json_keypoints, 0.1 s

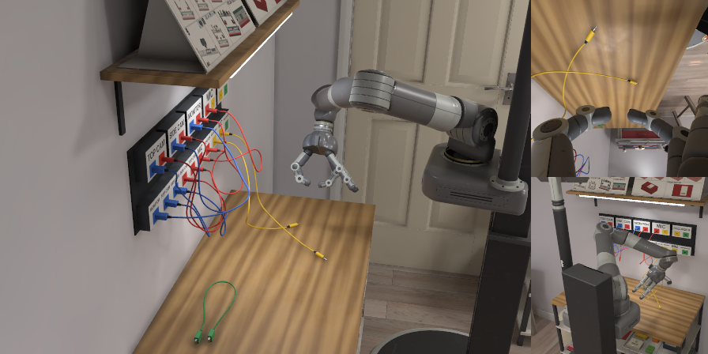R 499 97 971, -3 51 -86, -100 -4 2, 24, tips 0 -25 158, 30 124 157, 0 22 160, -30 125 157. Base. Camera -7 1846 1852, 32 -85 -42, -93 -36 1
{"arm": {"points": [502.6, 36.1, 1074.5, 520.5, 97.7, 970.8, 476.8, 96.1, 971.5], "thumb": [0.0, -24.7, 158.2], "index": [30.3, 124.4, 157.3], "middle": [0.0, 22.4, 159.8], "ring": [-30.3, 124.8, 156.9]}, "base": [0.0, 0.0, 0.000]}

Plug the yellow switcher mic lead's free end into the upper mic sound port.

{"arm": {"points": [484.2, 82.2, 1054.6, 498.3, 131.2, 943.8, 457.4, 116.7, 940.7], "thumb": [0.0, -24.5, 158.2], "index": [30.3, 124.6, 157.4], "middle": [0.0, 23.0, 159.8], "ring": [-30.3, 124.5, 157.1]}}
